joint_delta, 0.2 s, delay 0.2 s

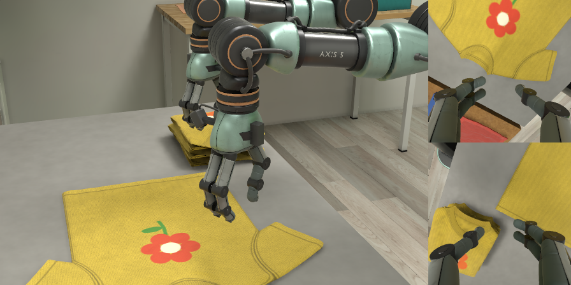R joints 15 -3 84 -4 -99 -32, 501 -216 932, -1 0 -100, 84 54 -1, 49, tips 0 -35 145, 12 31 147, -12 31 147. L joints 27 -6 69 -5 -97 34, 561 194 952, 0 0 -100, -84 -54 0, 50, tips 0 36 145, 12 -31 147, -12 -31 147. Torso joints 901. Base. Camera 803 951 1379, -24 -89 -39, -96 27 -1

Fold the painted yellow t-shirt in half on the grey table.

R541488409493553656499t500501501i500501500m500501500 L483502477502542354499t500498501i500499500m500499500 B500500500
